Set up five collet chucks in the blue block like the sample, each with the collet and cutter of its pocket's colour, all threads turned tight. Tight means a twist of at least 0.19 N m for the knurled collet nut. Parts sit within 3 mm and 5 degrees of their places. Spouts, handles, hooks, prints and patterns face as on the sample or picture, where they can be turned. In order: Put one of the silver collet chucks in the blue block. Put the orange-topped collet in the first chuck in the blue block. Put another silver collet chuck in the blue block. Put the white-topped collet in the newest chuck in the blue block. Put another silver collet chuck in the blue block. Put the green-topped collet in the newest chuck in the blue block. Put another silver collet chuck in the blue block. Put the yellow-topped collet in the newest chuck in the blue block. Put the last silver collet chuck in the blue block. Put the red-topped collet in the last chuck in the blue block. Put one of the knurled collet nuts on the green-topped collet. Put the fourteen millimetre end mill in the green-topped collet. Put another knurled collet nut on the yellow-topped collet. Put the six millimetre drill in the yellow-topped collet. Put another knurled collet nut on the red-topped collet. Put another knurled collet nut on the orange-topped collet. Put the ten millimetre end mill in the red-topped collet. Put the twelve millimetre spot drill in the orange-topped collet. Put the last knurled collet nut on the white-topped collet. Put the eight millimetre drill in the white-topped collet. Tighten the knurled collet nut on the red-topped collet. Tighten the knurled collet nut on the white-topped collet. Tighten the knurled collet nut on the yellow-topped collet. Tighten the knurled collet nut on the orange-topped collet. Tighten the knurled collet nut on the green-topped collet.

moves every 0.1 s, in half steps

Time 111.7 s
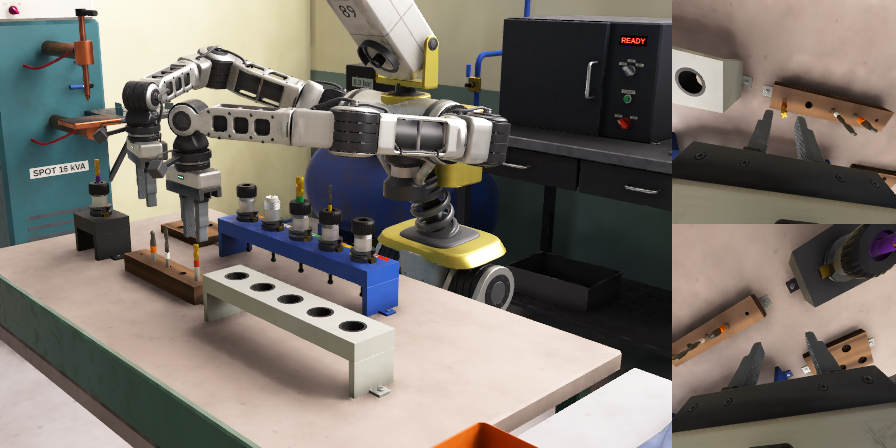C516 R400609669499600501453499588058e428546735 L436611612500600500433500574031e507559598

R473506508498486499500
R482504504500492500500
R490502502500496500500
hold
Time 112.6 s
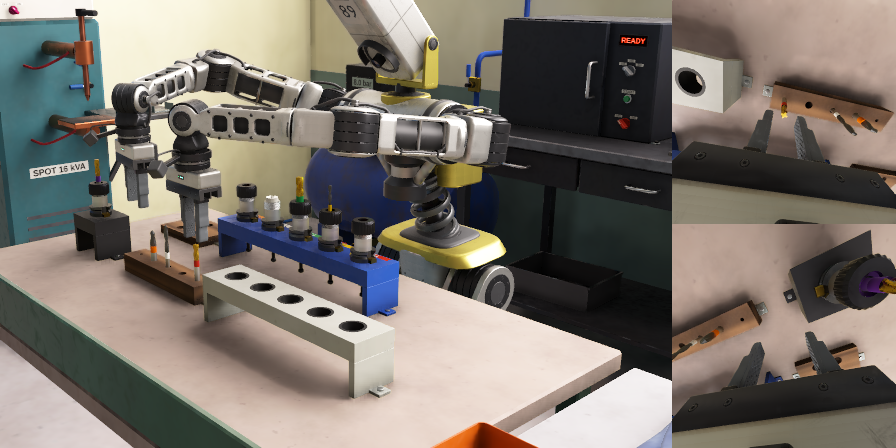C516 R395610671500600500446500584058e427547735 L436611612500600500432500574031e507559598

L500542500
L500550500
L500544500
L500530500500500500469
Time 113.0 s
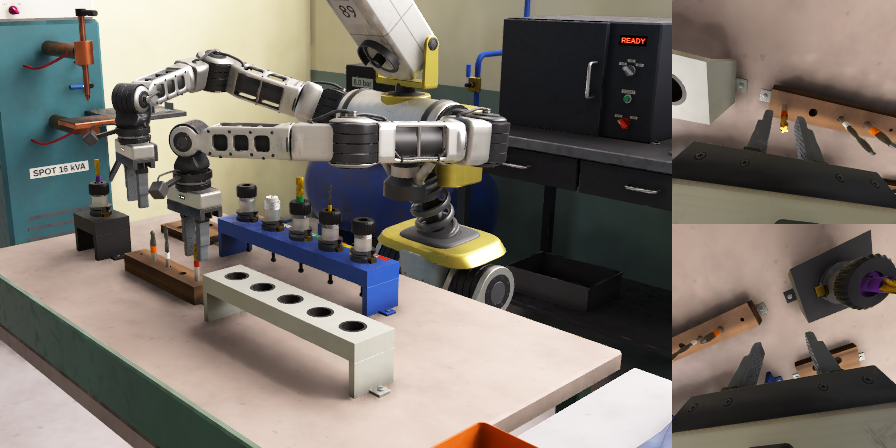C516 R395610671500600500446500584058e427547735 L436621612500600500432500574031e506564598

L500516500
L500508500
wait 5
L500502500
L500500500
L500498500
L500496500
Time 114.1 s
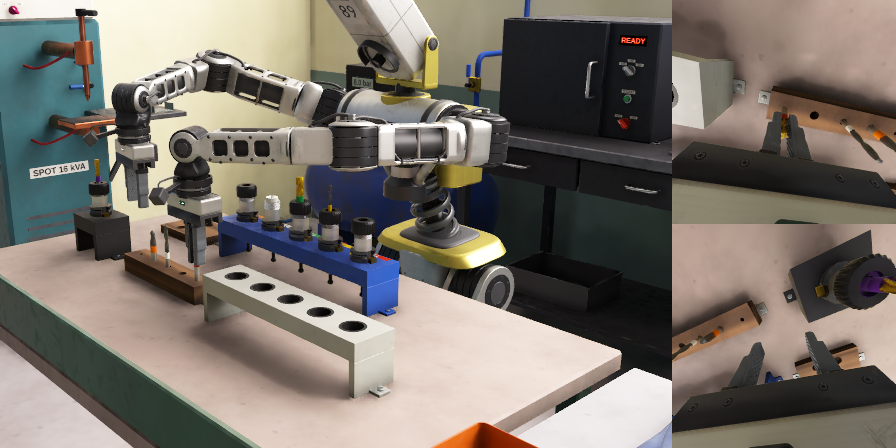C516 R395610671500600500446500584058e427547735 L436622612500600500432500574009e506565598

L500494500
L500492500
L500490500
L500488500
L500486500
L500498500
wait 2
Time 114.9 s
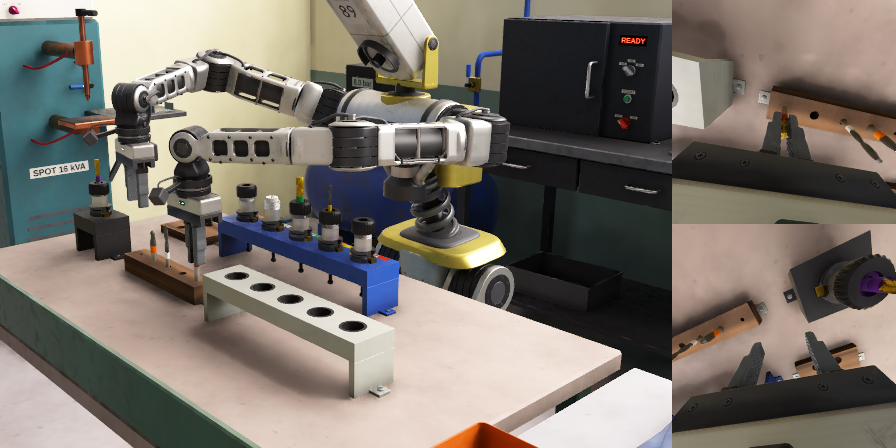C516 R395609671500600500446500584058e427547735 L436622612500600500432500574009e506565598

hold
hold
hold
hold
L500498498
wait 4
L502498500
L502498501
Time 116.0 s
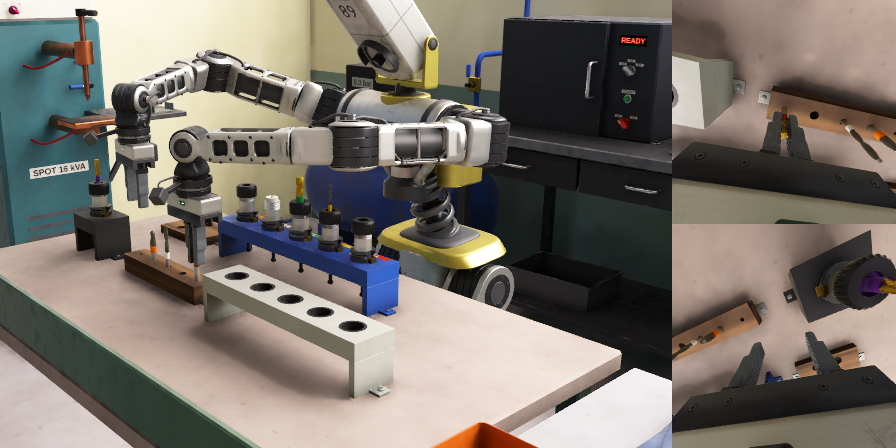C516 R395610671500600500446500584058e427547735 L436622612500600500432500574009e506565598

hold
L502498500
L501498498
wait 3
L498498500
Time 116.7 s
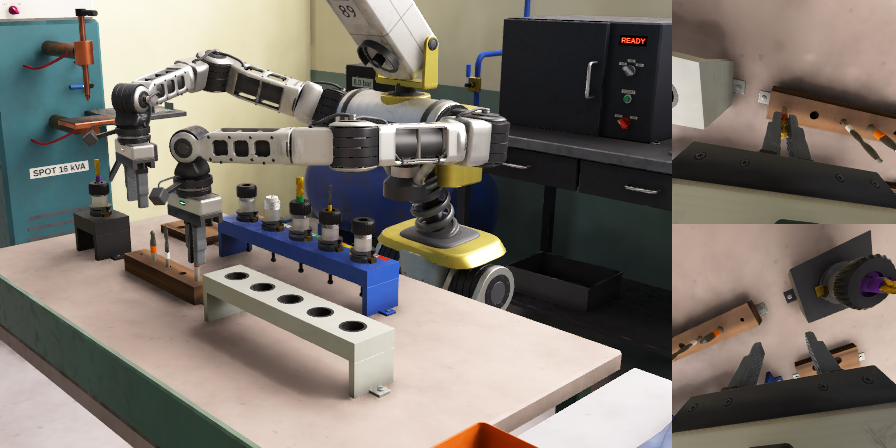C516 R395610671500600500446500584058e427547735 L436622612500600500432500574009e507565597

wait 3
L500498500
L500496500
hold
L500494500
L500492500
hold
L500490500
L500488500
L500486500
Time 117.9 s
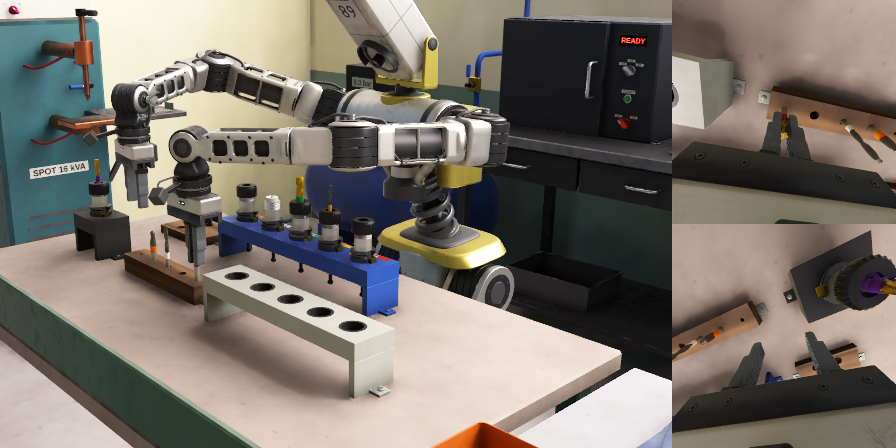C516 R395610671500600500446500584058e427547735 L436622612501600500432500574009e506565598

L500484500
L500482500
L500498500
hold
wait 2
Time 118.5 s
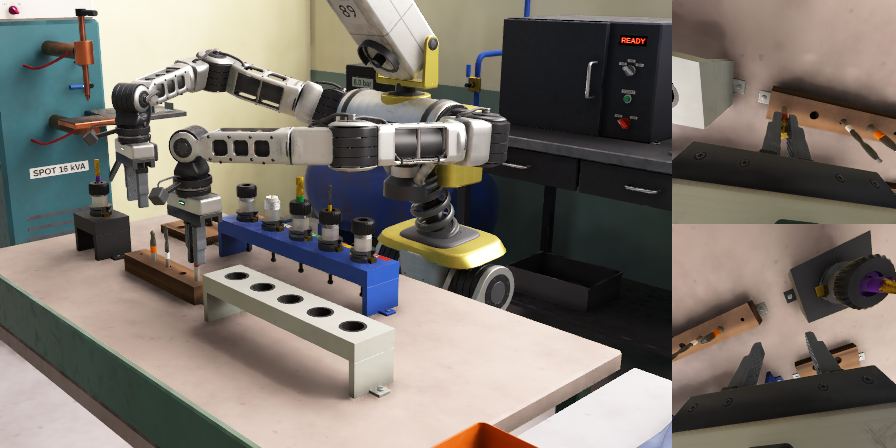C516 R395609671500600500446500584058e427547735 L436622612500600500432500574009e506565598

hold
hold
L500496500498512500500
L502494500498524500500
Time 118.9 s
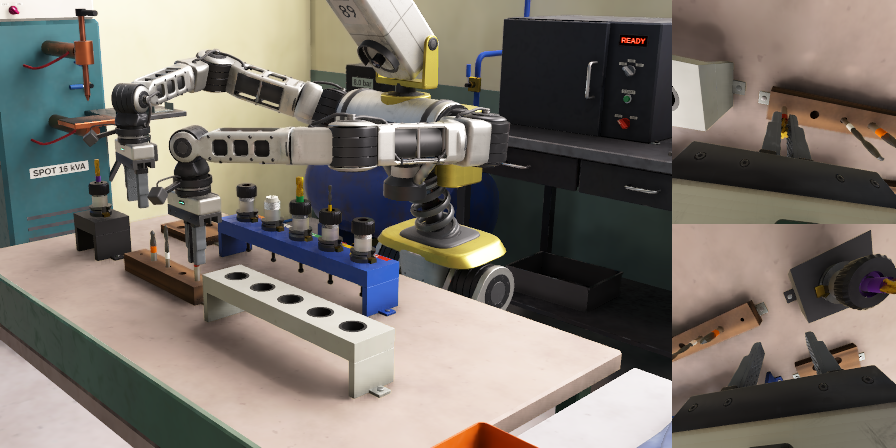C516 R395610671500600500446500584058e427547735 L436622612500600500437500577009e506565598

L502492500500532500500
L502494500500528500500
L500494500500506500500
L500494500500482500500
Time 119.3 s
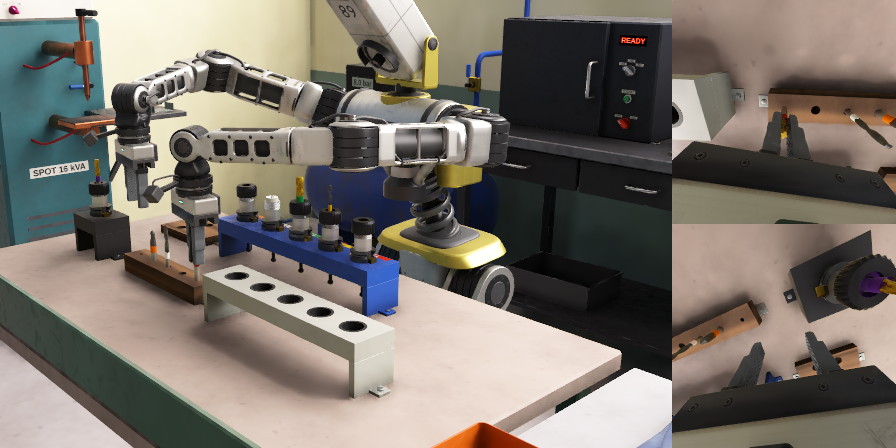C516 R395610671500600500446500584058e427547735 L436622612500600500446500584009e506565597

L500494500500468500500
L502494500500462500500
L502494500500460500500
L500494500500462500500
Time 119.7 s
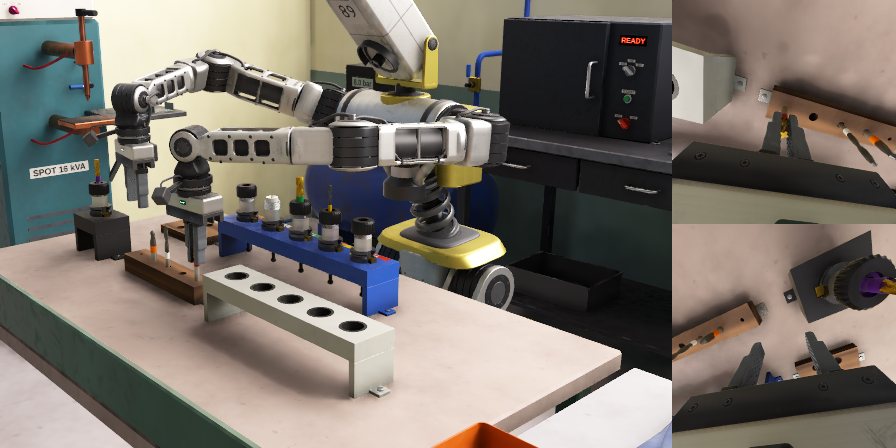C516 R395610671500600500446500584058e427547735 L436622612500600500425500566009e507564597

L500494500500468500500
L500494500498478500500
L502494500498500500500
L502494500500524500500
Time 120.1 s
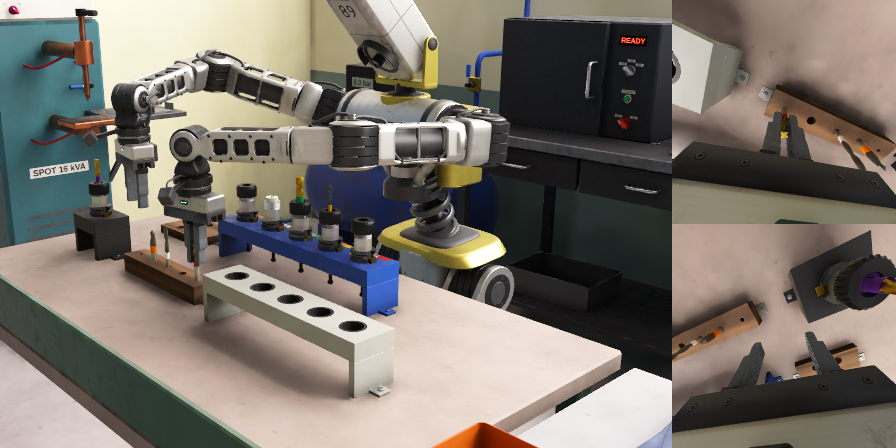C516 R395610671500600500446500584058e427547735 L436622612500600500420500560009e506564597

L502496500500534500500
L502496500500532500500
L500496500500520500500
hold
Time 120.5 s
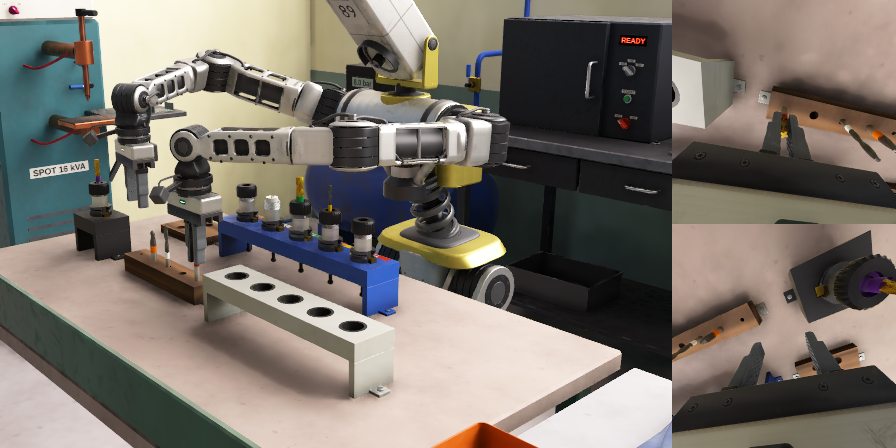C516 R395610671500600500446500584058e427547735 L436622612500600500432500574009e507564597

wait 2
L502498500
L502502500
L502504500
L500508500
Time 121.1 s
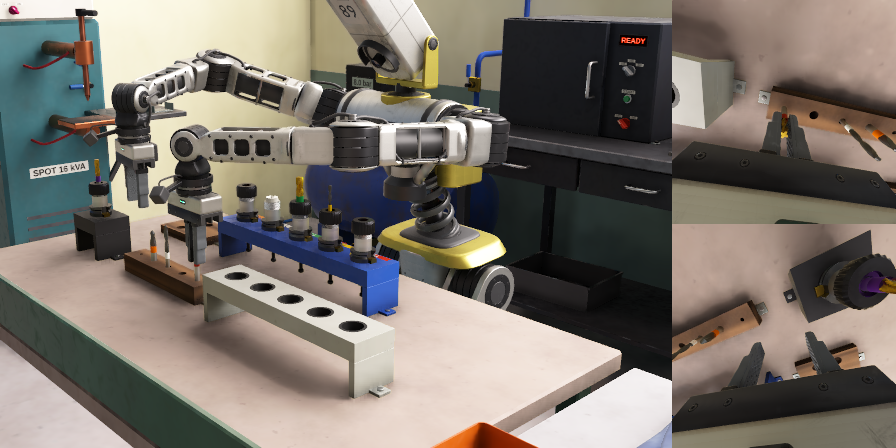C516 R395610671500600500446500584058e427547735 L436622612499600500432500574009e507564597

L500510500
L500512500
L500516500
L502518500
L502520500
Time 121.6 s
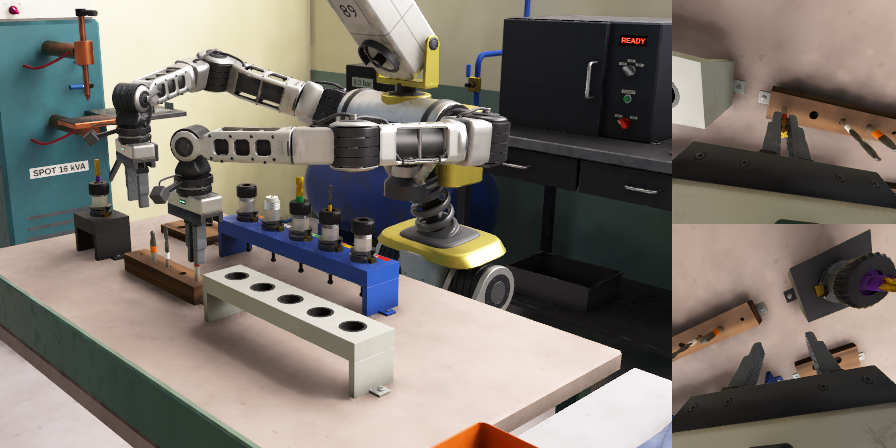C516 R396609671500600500446500584058e427547735 L436622612499600500432499574009e507565597

L500522500
L500524500
L500526500
hold
L502528500
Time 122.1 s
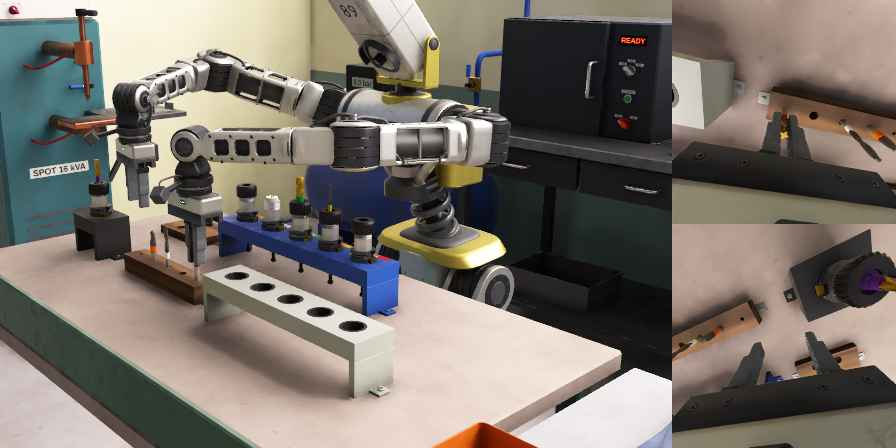C516 R396609671500600500446500584058e427547735 L436622612499600500432500574009e507565597

hold
hold
hold
L502516500
L502508500500502498500
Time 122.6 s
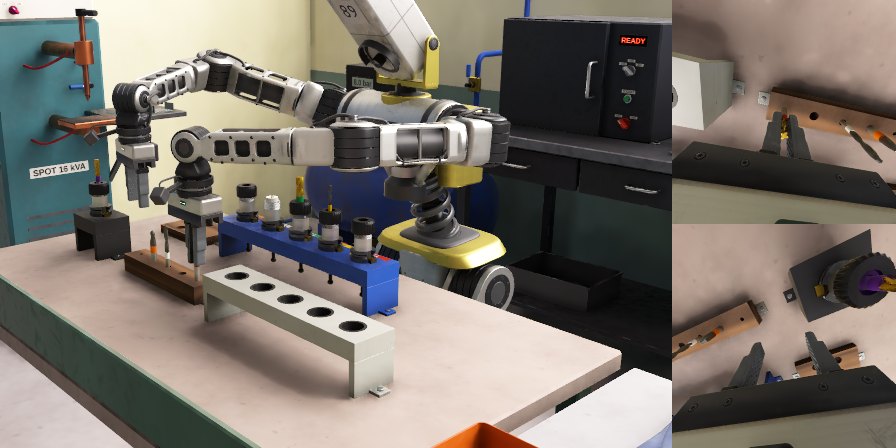C516 R396610671500600500446500584058e427547735 L436622612499600500432499574009e507565597

L504498499
L505492497
L507488494
L509486494
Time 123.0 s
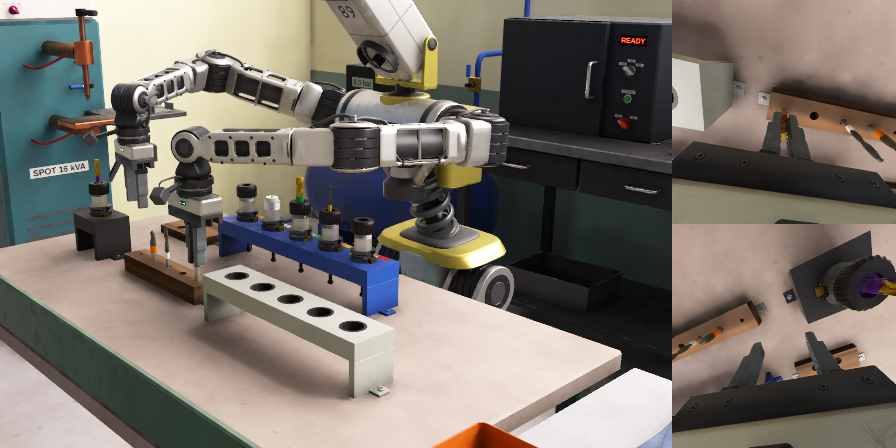C516 R395610671500600500446500584058e427547735 L436622612499600500433499574009e507565596

L509486494
hold
hold
L503486497
L500486502
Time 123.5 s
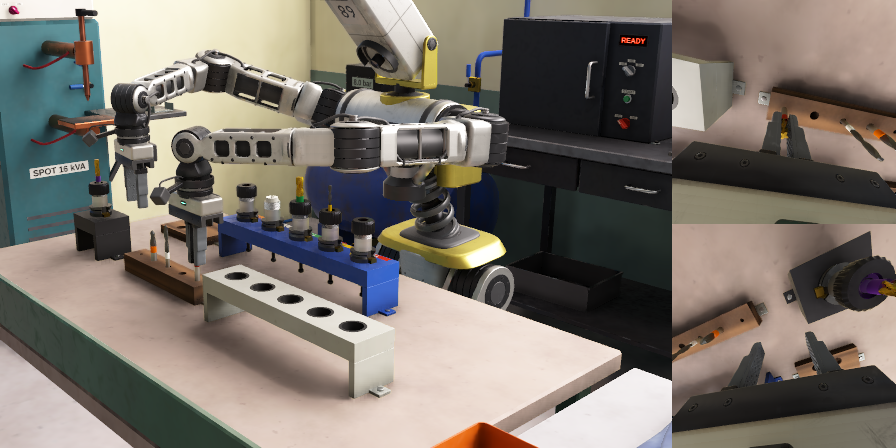C516 R395610671500600500446500584058e427547735 L436622612499600500433499574009e507565596

L497486505
L494486510
hold
hold
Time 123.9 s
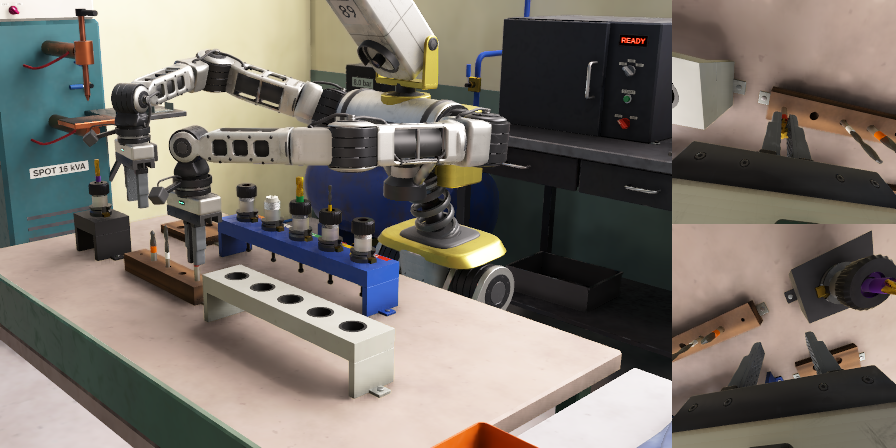C516 R395610670500600500446500584058e427547735 L436622612500600499433501574009e506565598

L496486507
hold
hold
L499486504
L502486500
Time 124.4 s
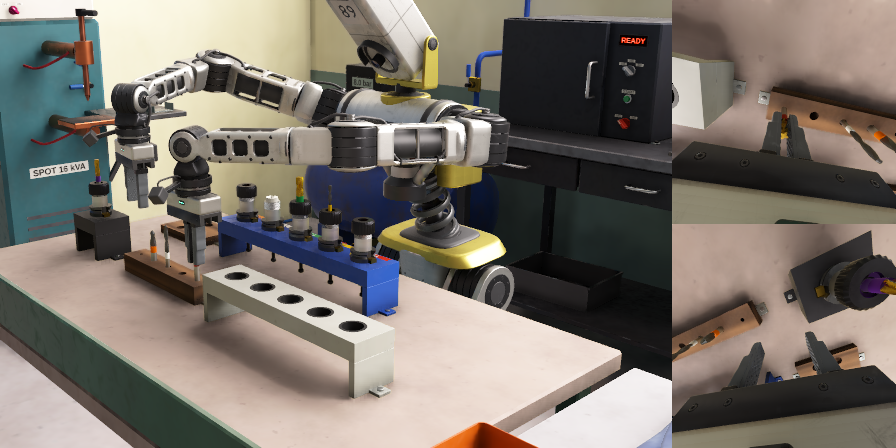C516 R395610670500600500446500584058e427547735 L436622612500600499433501574009e506565598

hold
L502486500
hold
hold
L500488500
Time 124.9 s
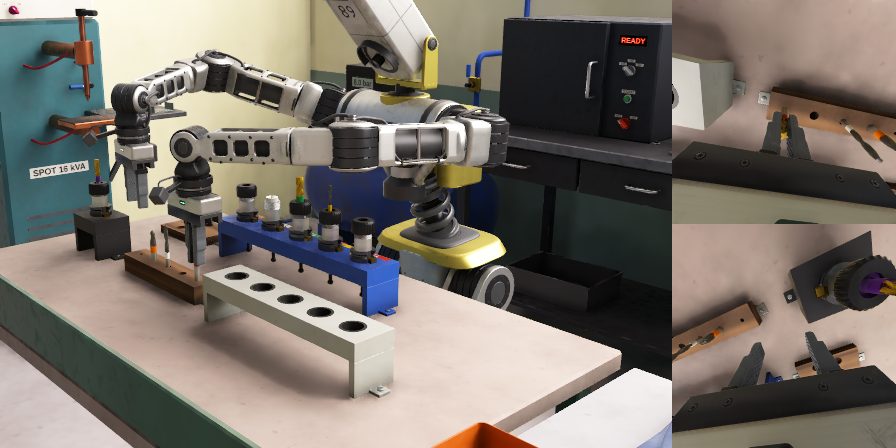C516 R395610671500600500446500584058e427547735 L436622612500600500433500574009e507565597

L497490497
hold
L495490495
hold
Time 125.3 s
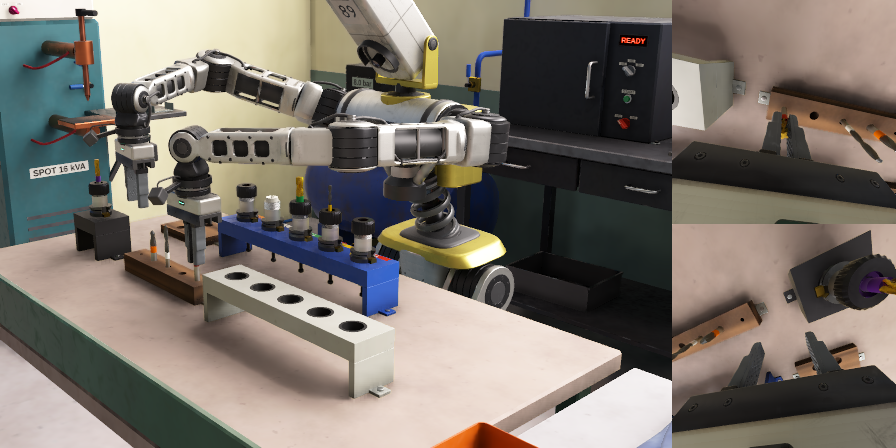C516 R395610671500600500446500584058e427547735 L436622612500600500433500574009e506565598

hold
hold
L504488493
L514486491
